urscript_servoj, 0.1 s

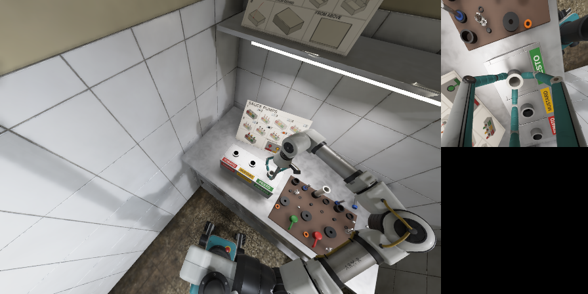R joints -51 137 64 97 -65 85 115, 526 -157 153, -2 3 -100, -38 93 3, 36, tips 0 -24 199, 21 12 200, -21 13 200. Torso joints 270. Base. Camera 136 14 931, 51 17 -85, 31 -95 0
servoj([-0.8891, 2.3847, 1.1183, 1.6849, -1.1427, 1.4888, 2.0018])
rq_move(203)
set_thumb([0.000, -0.024, 0.199])
set_index([0.021, 0.012, 0.200])
set_middle([-0.021, 0.013, 0.200])
set_torso([0.270])
set_base([0.000, 0.000, 0.0000])

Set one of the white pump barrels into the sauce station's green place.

servoj([-0.8534, 2.3963, 1.1212, 1.6762, -1.1296, 1.5155, 2.0043])
rq_move(173)
set_thumb([0.000, -0.036, 0.199])
set_index([0.030, 0.017, 0.200])
set_middle([-0.029, 0.017, 0.200])
set_base([0.000, 0.000, -0.0002])
